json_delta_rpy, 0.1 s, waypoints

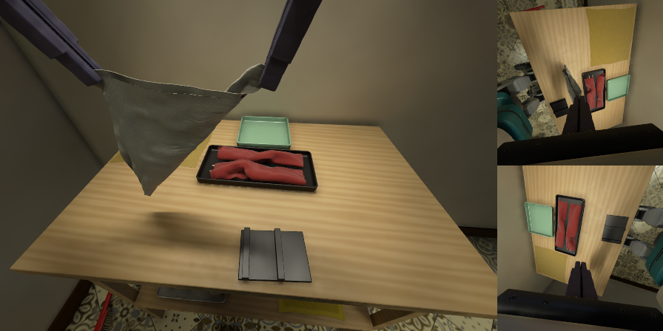R 421 6 352, 23 31 -92, -97 -1 -25, 2. L 417 261 351, 24 -29 -93, 97 2 25, 2. Base. Head 6 43. Camera 152 8 440, 73 7 -68, 10 -100 0

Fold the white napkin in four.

{"right": {"position": {"x": 0.1, "y": 0.7, "z": 8.5}, "rotation": {"roll": 4.8, "pitch": 0.4, "yaw": 1.3}, "grip": 0.00}, "left": {"position": {"x": -0.1, "y": -3.2, "z": -7.9}, "rotation": {"roll": 2.9, "pitch": 0.6, "yaw": 0.7}, "grip": 0.00}, "base": {"forward": -0.4, "left": 0.0, "turn_left": 0.0}, "head": {"pan": -0.5, "tilt": 0.1}}
